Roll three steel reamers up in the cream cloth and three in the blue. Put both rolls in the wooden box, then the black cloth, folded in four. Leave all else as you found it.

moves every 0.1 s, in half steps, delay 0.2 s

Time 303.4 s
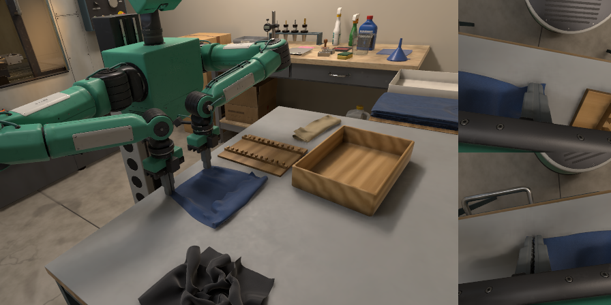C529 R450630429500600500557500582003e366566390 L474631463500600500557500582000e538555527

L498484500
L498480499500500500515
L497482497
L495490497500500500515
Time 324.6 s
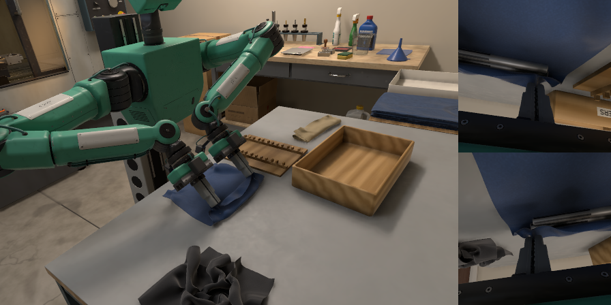C529 R485622402557571459557500582002e369568388 L508623434557571460557501582002e529541521

R497504503 L497506505e495500495
R499500502
L499500502
hold
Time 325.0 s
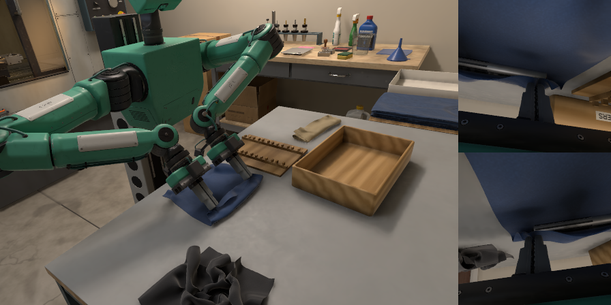C529 R484624402557571460557500582002e368568389 L507625435558571459557500582002e528541520

hold
hold
hold
hold
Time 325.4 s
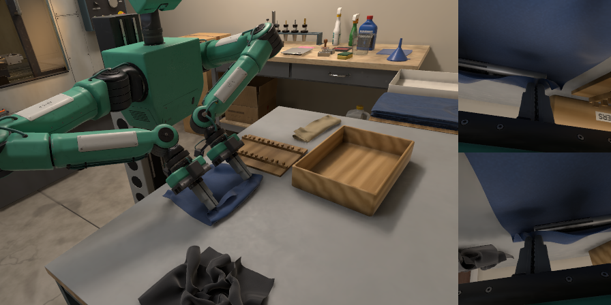C529 R484624402557571460557500582002e368568389 L507625435558571460557500582002e528542520

hold
hold
hold
hold
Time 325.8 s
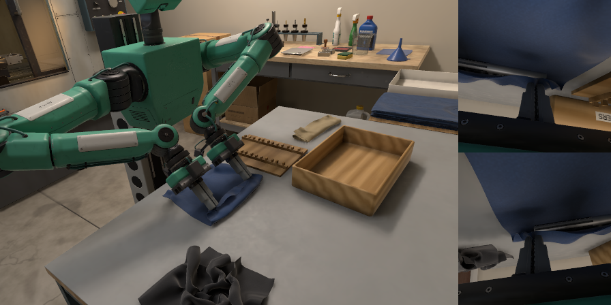C529 R485624402557571460557500582002e368568389 L507625435558571460557500582002e528542520

hold
hold
hold
hold
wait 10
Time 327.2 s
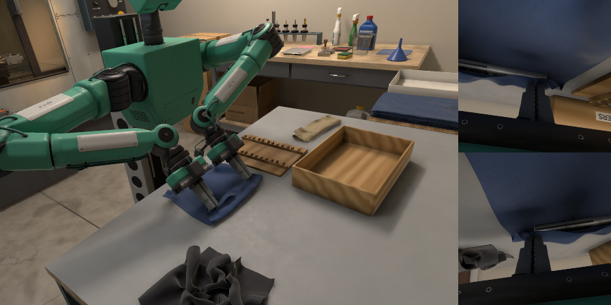C529 R485624402557571460557500582002e368568389 L507625435558571460557500582002e528542520

hold
hold
hold
hold
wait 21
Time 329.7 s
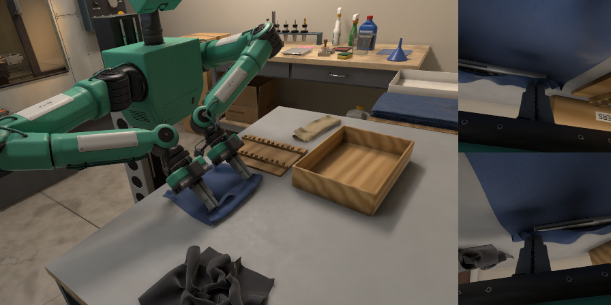C529 R485624402557571460557500582002e368568389 L507625435558571460557500582002e528542520

hold
hold
hold
hold
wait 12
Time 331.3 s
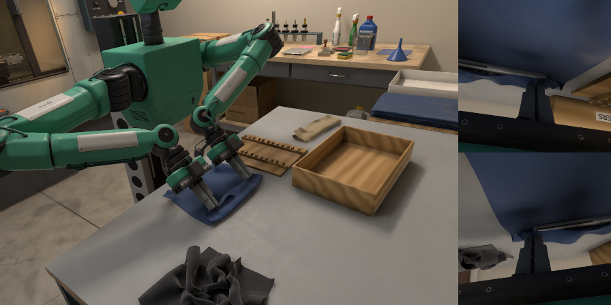C529 R485624402557571460557500582002e368568389 L507625435558571460557500582002e528542520

hold
hold
hold
hold
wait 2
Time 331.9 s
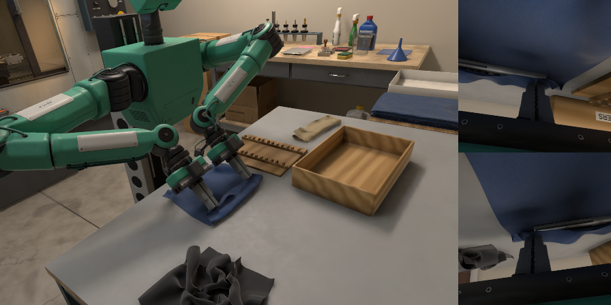C529 R485624402557571460557500582002e368568389 L507625435558571460557500582002e528542520

hold
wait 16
R499498504 L497498503
R497498505 L495498505
R495500505 L492500508e504510501
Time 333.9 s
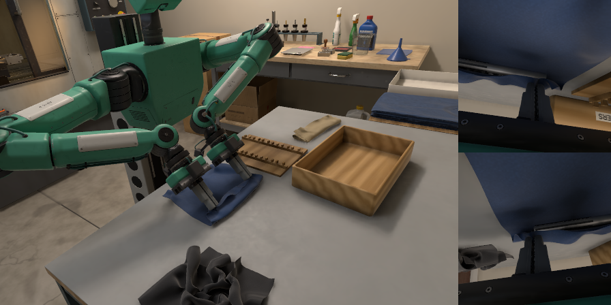C529 R485624402557571460557500582002e368568389 L507625435558571460557500582002e528542520

R493500506 L488502511e509520502
R492502508 L488504511e508526500
R492504508 L490504509e508526500
R492504508 L492504508
